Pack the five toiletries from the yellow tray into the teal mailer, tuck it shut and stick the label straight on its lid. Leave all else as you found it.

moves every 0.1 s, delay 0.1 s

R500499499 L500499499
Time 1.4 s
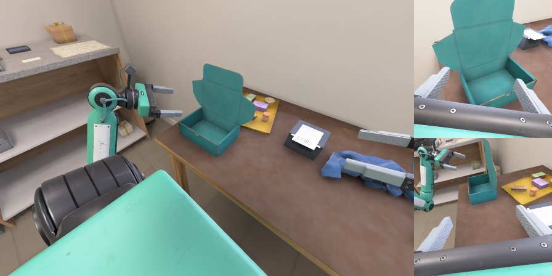C545 R578561306433533566571501571110e639598198 L474573372586532541536519409110e407635306 E544544

R500498499 L500498499
R500495499e500496500 L500494499e500495500
R499490498e500491500 L499490499e500490500
R499485498e500486500 L499485498e500486499
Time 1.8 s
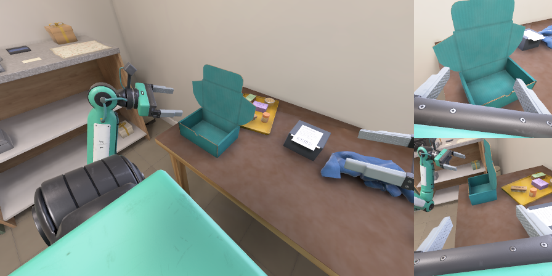C545 R578561306433533566571501571110e639598198 L474572372586532541536519409110e407636307 E544544

R500482499e500483500 L500482498e501482499
R500478499e500479501 L500478499e500479501
R500474499e501477502 L500474499e499477504
R500474499e501477502 L500474499e498476505
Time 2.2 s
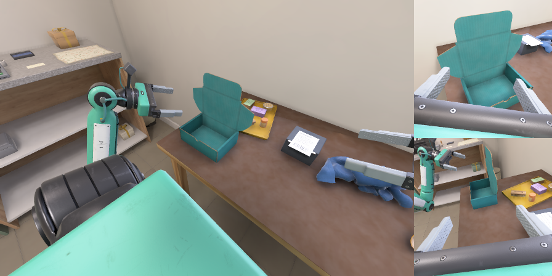C545 R578560306433533566571501571110e639599199 L474572372586532541536519409110e407636307 E544544

R500478498e500480501 L500477499e499479502
R499480498e499481500 L500479499e500480500
R499478499e500479501 L500478498e500479501
R500479499e500480500 L499479498e500480500
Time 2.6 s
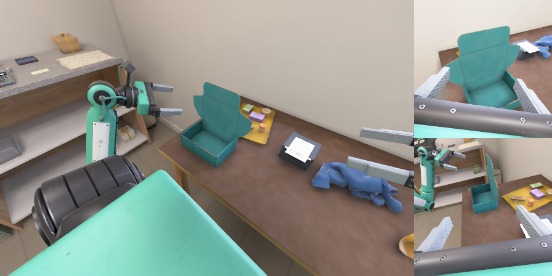C545 R578559306433533566571501571110e639598199 L474571372586532541536518409110e406635308 E544544

R500480498e500481500 L499479499e500480501
R500480498e500481500 L500480499e500480500
R500479499e500480501 L500479499e500480501
R500480499e500481501 L500479498e500480501
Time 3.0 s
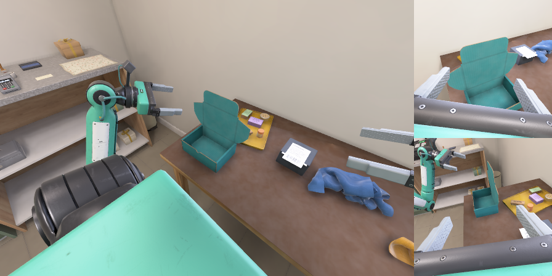C545 R578559306433533566571501571110e640598199 L474571372586532541536519409110e406635308 E544544

R499480499e499482500 L500480498e501481500
R499479498e499481500 L500479499e501480500
R500480498e500480499 L500479499e500480499
R500480499e500480500 L499479499e500480500
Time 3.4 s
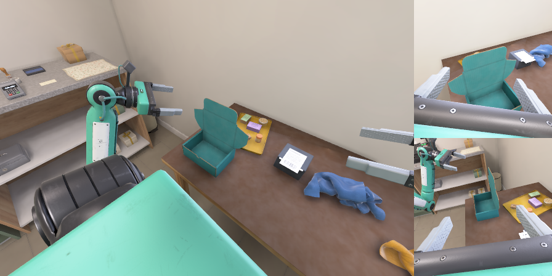C545 R578559306433533566571501571110e639598199 L474571372586532541536519409110e406635308 E544544

R500478499e500480501 L499478498e500479501
R500478499e500480501 L500478498e500479501
R500479498e500480500 L500479499e500480500
R500479498e500480500 L500479499e500480500
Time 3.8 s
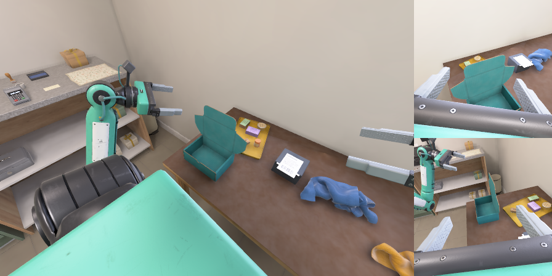C545 R578559306433533566571501571110e639598199 L474571372586532541536519409110e406635308 E544544

R500478498e500480500 L500478498e500479500
R499479499e500480501 L500478498e500479500
R499480499e500480500 L499479499e500480500
R500479498e500480500 L499479499e500480500
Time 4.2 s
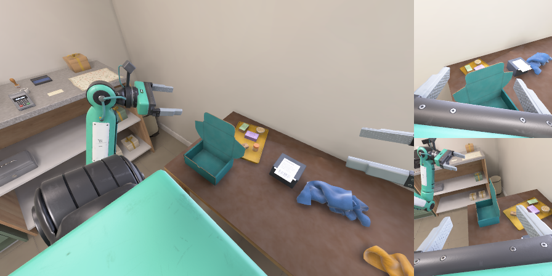C545 R578559306433533566571501571110e639598199 L474571372586532541536519409110e406635308 E544544

R500481498e499482499 L500481498e501481499
R500484498e498483498 L500484498e502483495
R500489498e499488498 L500489499e502488496
R500494499e499494500 L500494499e501494499
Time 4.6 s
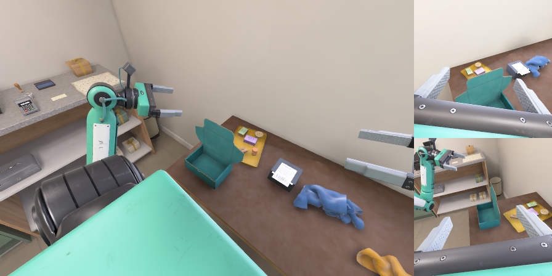C545 R578561306433533566571501571110e639599198 L474573372586532541536519409110e407636307 E544544

hold
R500498499
hold
hold
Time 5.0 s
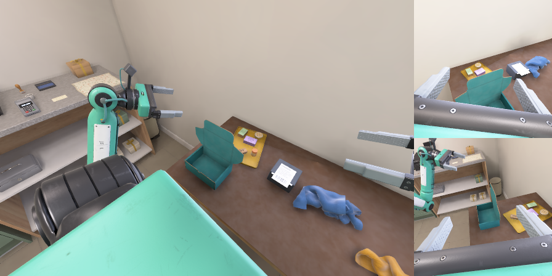C545 R578561306433533566571501571110e639598198 L474573372586532541536519409110e407635306 E544544

hold
B500501502
B501503508
B501506517
B501509527
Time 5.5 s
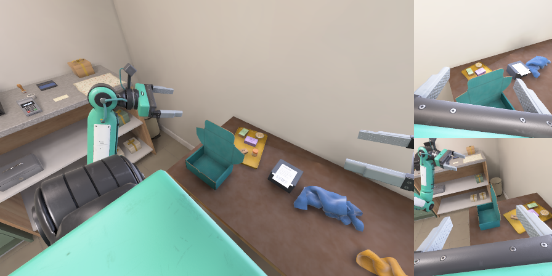C544 R578561306433533566571501571110e639598199 L474573373586532541536519409110e407635307 E544544

B502513536
B503516544
R498499500 B503519552
B503522559
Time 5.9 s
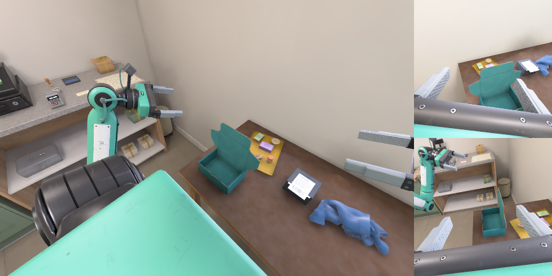C544 R578561306433533566571501571110e639598202 L474573373586532541536519409110e405635306 E544544

B503524566
B503525571
B503526573
B503528576
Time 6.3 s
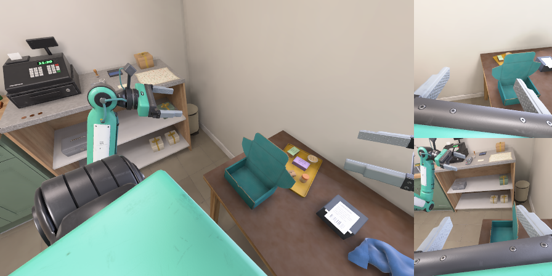C545 R578561306433533566571501571110e638598204 L474573372586532541536519409110e403635305 E544544

B503529578
B503529579
B503528578
B503527577
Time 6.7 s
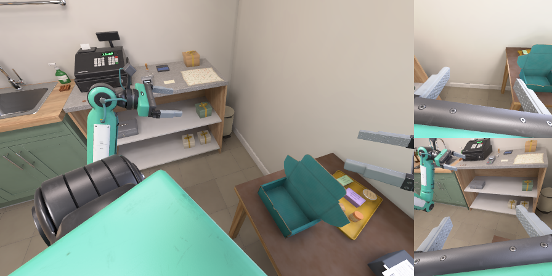C545 R578561306433533566571501571110e639598198 L474573372586532541536519409110e407635306 E544544

B503526573
B503525568
B503523563
B503521559
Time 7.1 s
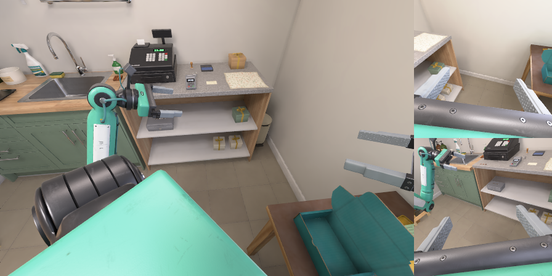C545 R578561306433533566571501571110e639598198 L474573372586532540536518409110e407635306 E544544

B503518551
B502515543
L501498497 B502512534
B502509525
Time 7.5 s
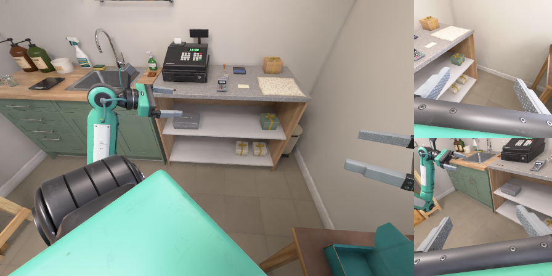C545 R578561306433533566571501571110e639598197 L474573372586532540536518409110e407635306 E544544

B501505515
hold
hold
hold
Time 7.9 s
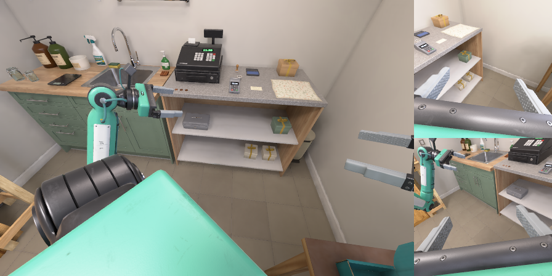C545 R578561306433533566571501571110e639598197 L475573372586532540536518409110e407635306 E544544

hold
hold
hold
hold
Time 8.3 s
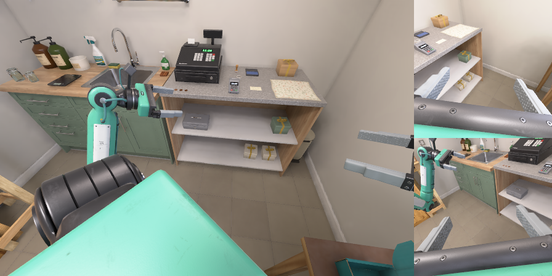C545 R578561306433533566571501571110e639598198 L474573372586532541536519409110e407635306 E544544

hold
E499500
E487500
E464501
E435501
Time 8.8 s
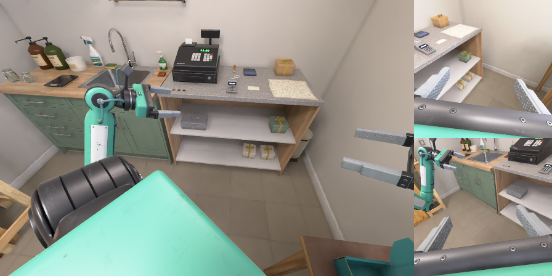C545 R576561308431533564569501573110e640598202 L470573371584532543539519410110e405635304 E543544

E405502
E380502
E359503
E345503
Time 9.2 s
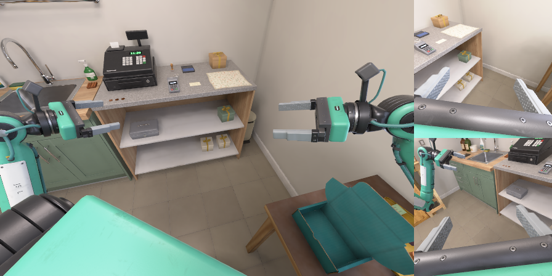C545 R537561332411533531533501594110e639598261 L415573346559532574572519434110e383635258 E519545

E338503
E340503
E349503
E366503
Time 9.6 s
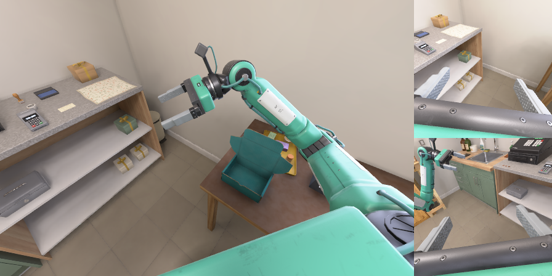C546 R462560330412533466464501593110e585597342 L359572263498532595598519496110e392635175 E479546

E389502
E417502
E449501
hold
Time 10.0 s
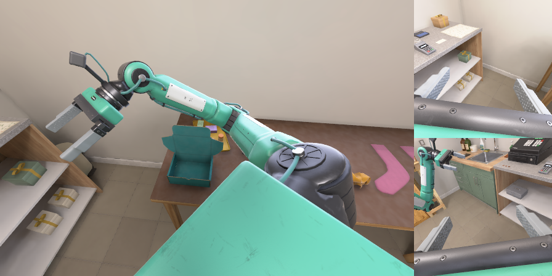C546 R422560304435533432428501569110e528597367 L358572199458532585590519538110e425635133 E453546

hold
hold
hold
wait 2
R509499505498495495475 L506500506502506497460
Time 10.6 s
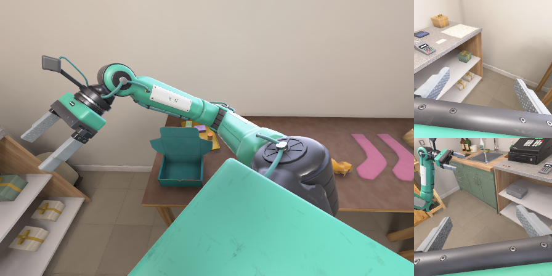C546 R416560297441533426422501562110e516597369 L361572186450532581587519546110e434634127 E448546

R519496511495489490500 L512500514504514493460
R530487522488483485500 L519496523508525490460
R537477533481480482500 L524489529514534487462
R533464543475482485500 L522476530521536486500
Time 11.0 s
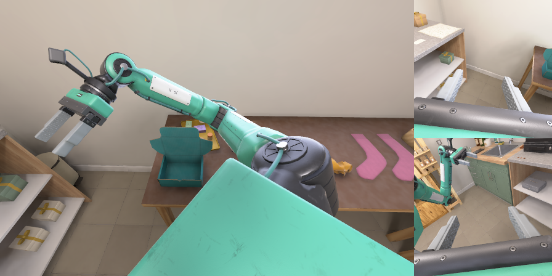C546 R421559300454534418416513553085e517596370 L364572191466531589594510533067e430633127 E448546

R525454551470487489500 L515462527527535486500
R513450558468495493500 L501448520534530487500
R501452562468503497500 L486438514538522486500
R493456566469510499500 L470435508540514483500e465508566
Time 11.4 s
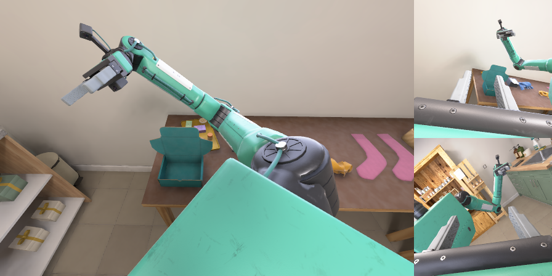C546 R433540324479499402414547518085e518597370 L371556204525491596596487474040e415633138 E448546

R488460569469514499500 L456437504539507480500e470506572
R485467573471518499500 L444445501536500477500
R484474576472521499500 L433454499533495474500
R485481578474522499500 L426467498527491472500
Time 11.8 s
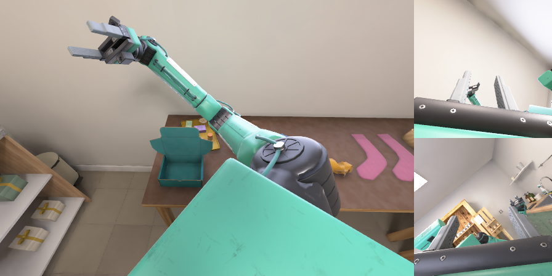C546 R428523354460458418417555511085e519600368 L352530206525433570586483453040e402635167 E448546

R487488580474523498500 L421479499522489470500
R490495581475523497500 L419494501518487468500
R493502582476524496500 L418507504513486466500
R497509582477524495500 L421521508508486464500
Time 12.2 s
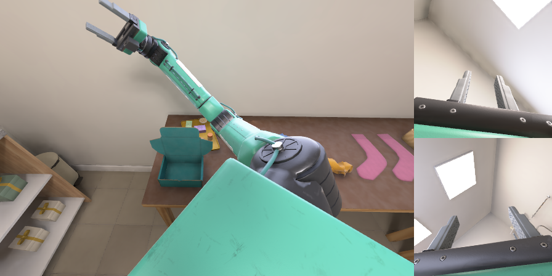C546 R422517389438435456424563516085e521603367 L318520206482411543581462455040e396633185 E448546

R501515579478523494500 L426532510504487464500
R505521575479522494500 L435541513500489465500
R509525571480522494500 L444547515497491465500e479469421
R513530568480522493500 L452557518494493465500e474452417
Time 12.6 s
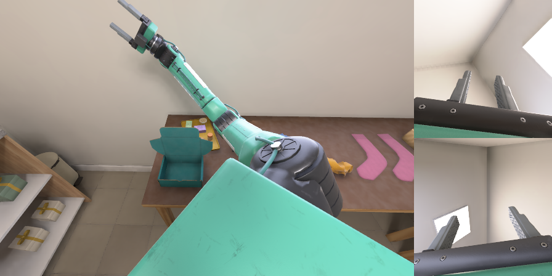C546 R422524424425434502435574517085e524603367 L285532212434431530559428464040e392628175 E448546

R517535566480521492500 L459567522491495463500e472441434
R520542564479521491500 L471572525488497463500e474441457
R525548563479521490500 L482577528485500462500e477448477
R529552558479520490500 L495579529485504461500
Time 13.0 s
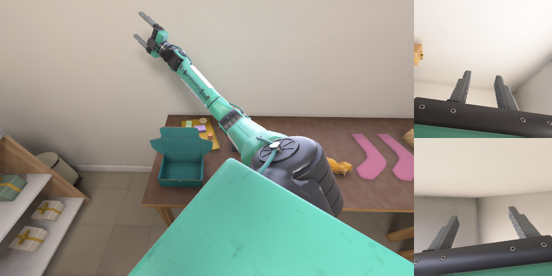C546 R428539453425450543449585511085e531602369 L267559223407478529515404476040e381607148 E448546

R532555553478520490500 L508578531485508461500
R534558544478518489500 L522574531485511462500
R536560537478516488500 L534569531486514462500
R539565531477515487500 L547563531488517461500
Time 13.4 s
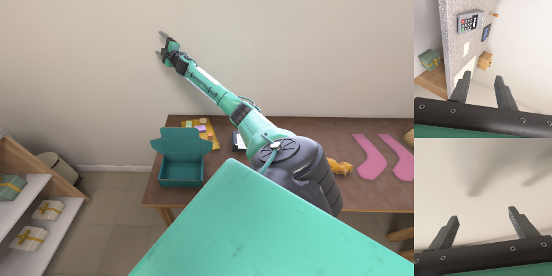C546 R441564476437480575465593495085e542594372 L268594236415539535458409500040e374592147 E448546

R539567524477514487500 L557555530490518462500
R546583524473515487500 L566547529492520461500
R549596528468514488500 L575536536494522461500
R553608526464512488500 L579523539497522462500
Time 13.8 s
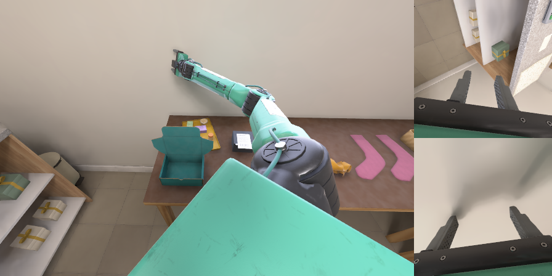C546 R455586487452512587480595475089e552584381 L291620252462582544420448528040e371591161 E448546

R501510513497500501500 L487492506500495509500 B500500500
R502508509499500500500 B500500500
hold
L500498500
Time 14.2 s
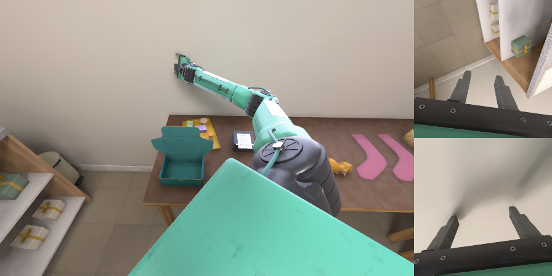C546 R456589483452509587482596480086e554586376 L295622252471585544417454533040e370591158 E448546

hold
R503507507493501501503
R502506506
R501506505
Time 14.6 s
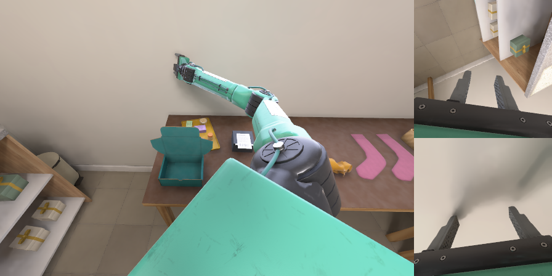C546 R456589483452511587482596478086e554585376 L295622252470585544417454533040e370591158 E448546

R501504505
R501504504
R501503503
R501503502
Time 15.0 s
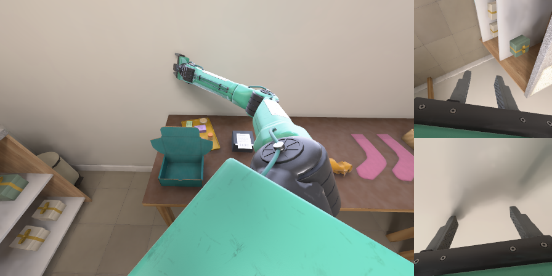C546 R456589482452512587482595476089e554585376 L295622251470585544417454532040e370591157 E448546

R501503502497500501500
R500502501
R500501500
R500501496497500501496 L506500502500502497500
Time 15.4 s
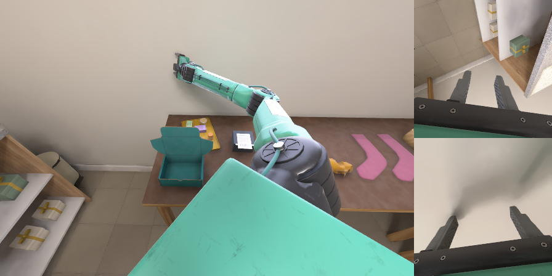C546 R456589482453513587481595475089e555584375 L295622251470585544417454532040e370591156 E448546

R501502489497499501500 L515501505500504493500
R504506478494498500500 L528503509501507487500
R509514468487497500500 L543506513501511480500
R515526466480496500500 L552507515502514475500
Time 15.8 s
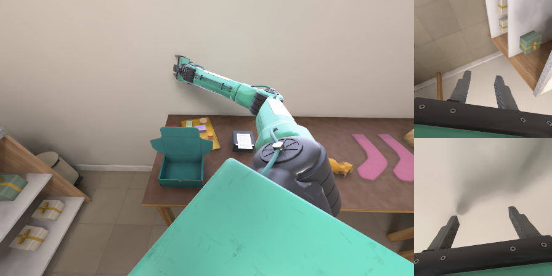C546 R457591476452518586481593470085e559583373 L302623253482587546415463538040e370592156 E448546

R519539469474494499500 L555507517502516474500
R520550474470493499500 L547506515501514477500
R519554478469493500500 L533504510501509483500
R516557479470493499500 L520502505501505490500
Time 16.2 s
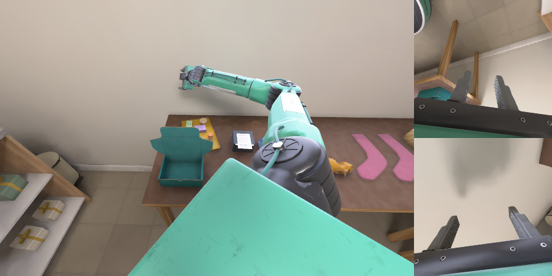C546 R464608464447548570486576437085e571575372 L323626260524585547417493555040e369596165 E448546

R514556480470494499500
R511557481470494500500 L502500499500501499500
R508556482471494500500
R507555484473494499500
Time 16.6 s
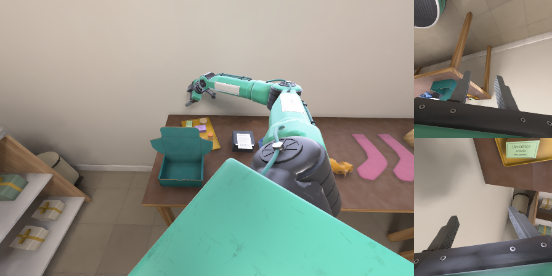C546 R471634456443573536493540409085e570577372 L328626262534582546419500559040e370597167 E448546

R507554485476495499500
R505543487481496500500
R503529490487497500500
R502516494492499499500e476507501
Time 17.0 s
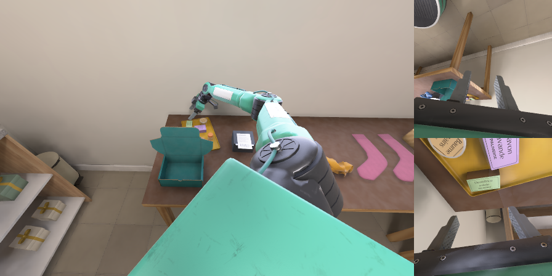C546 R474657450442581503501505400085e557588372 L328627262534582546420500559040e370597166 E448546

R501505497497500499500
hold
hold
hold
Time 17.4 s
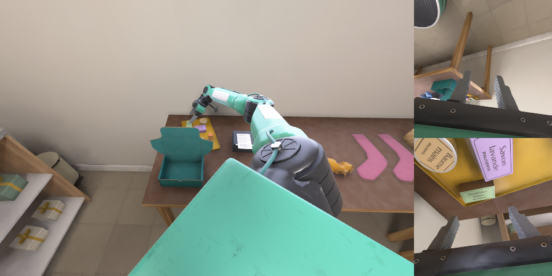C546 R474662449442582496502497400085e552590373 L328627262534582546420500559040e370597167 E448546

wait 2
R501497498 L501499498
R501497497
hold
R500498499 L500499498
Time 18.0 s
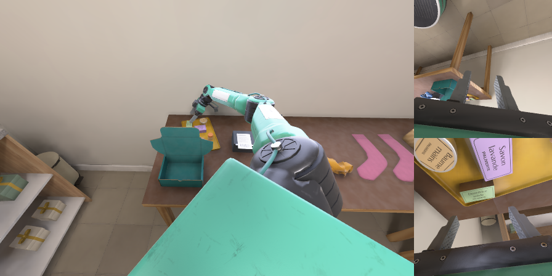C546 R475662448442582497502498400085e553590373 L328627261534582546420500559040e370597166 E448546

hold
R500499498
R498504498
R497509498
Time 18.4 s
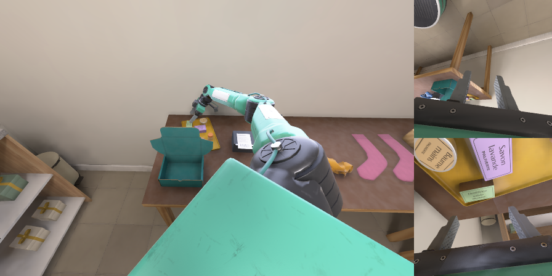C546 R475662448442582497502498400085e553590373 L328627261534582546420500559040e370597166 E448546

R494517497
R493522498500501500500
R492525497
R494525498
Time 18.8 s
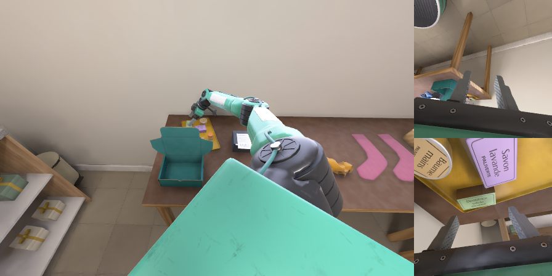C546 R472669448442582497502497400085e547594372 L328627261534582546420500559040e370597166 E448546

R495520498
R496513498
R499506498
hold
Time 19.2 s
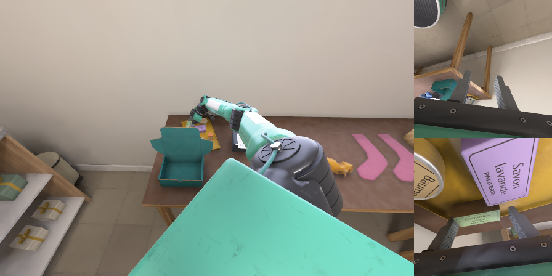C546 R469678448442582497502497400085e538598370 L328627261534582546420500559040e370597166 E448546

hold
L501499499
hold
hold
R500498498500500500482
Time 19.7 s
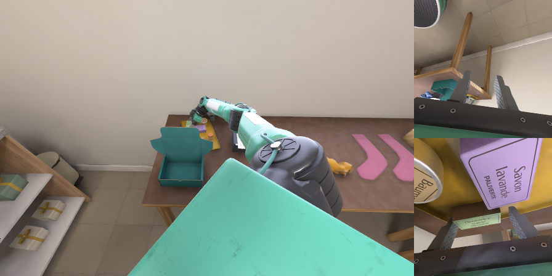C546 R469679448442582497502497400085e537599370 L328627261534582546420500559040e370597166 E448546

hold
hold
R501498499
R501496499
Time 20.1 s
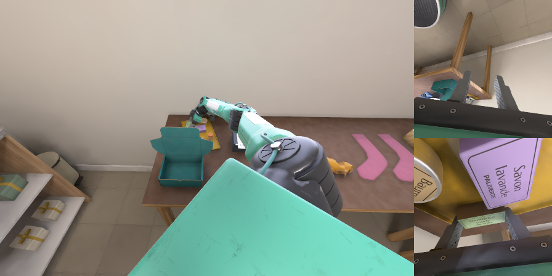C546 R469679448442582497502497400069e537599370 L328627261534582546420500559040e370597166 E448546

R501490499
R502481499
R504471498
R506468498e521483506
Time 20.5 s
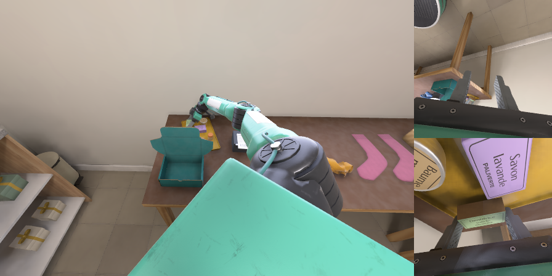C546 R470674448442582497502497400069e541597371 L328627261534582546420500559040e370597166 E448546

R506472499
R504481499
R502490499
hold
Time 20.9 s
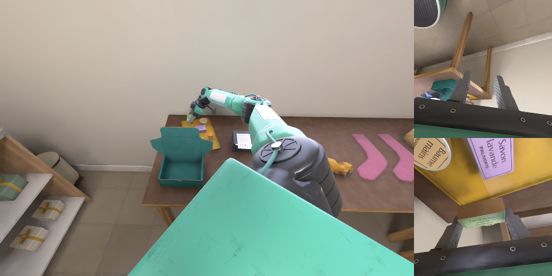C546 R472664448442582497502497400069e549591373 L328627261534582546420500559040e370597166 E448546

hold
hold
hold
R500491495501502500500
R500481491501505500500
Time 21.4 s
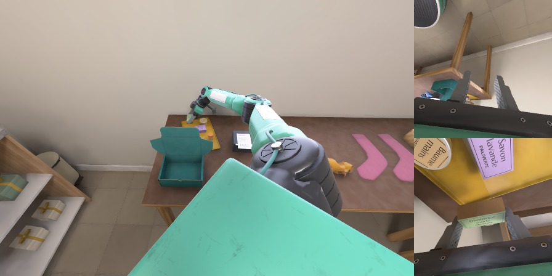C546 R472663448442582497501497400069e550591373 L328627261534582546420500559040e370597166 E448546

R500469484500510500500
R499460475500515500500
R499455467500519500500
R498454462499521500500
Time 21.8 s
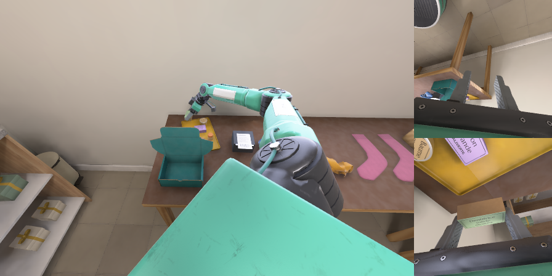C546 R471649439443582509483498402069e565583372 L328626261534582546420500559040e370597166 E448546

R496455461499522500500
R496457460500524500500
R496458459499525500500
R496460457499526500500
